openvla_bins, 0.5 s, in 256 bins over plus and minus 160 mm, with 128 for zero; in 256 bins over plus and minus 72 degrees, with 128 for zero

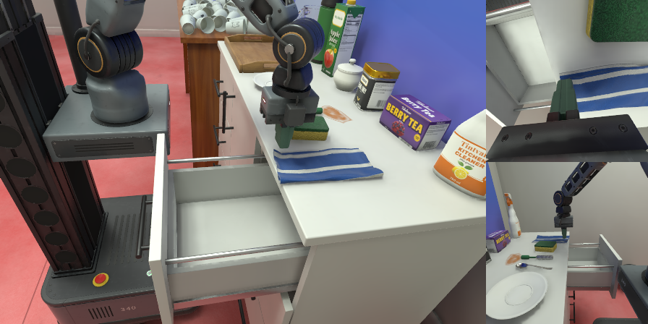R 81 -48 596, -6 79 61, 98 -7 19, 0. Camera 1158, 7 -80 -60

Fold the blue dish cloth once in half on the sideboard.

124 145 136 128 128 128 0
